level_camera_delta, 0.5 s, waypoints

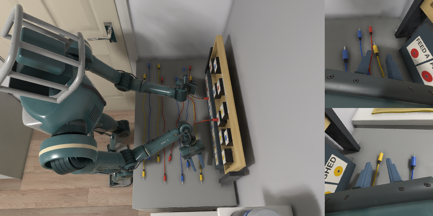R 144 1121 221, 33 61 -72, -91 0 -41, 34. L 130 1121 705, 30 60 74, 92 0 -38, 34. Base. Camera 1173, -2 90 43, 100 3 0

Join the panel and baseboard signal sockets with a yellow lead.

R500510500500501500500 L501509500500498500500 B500500500
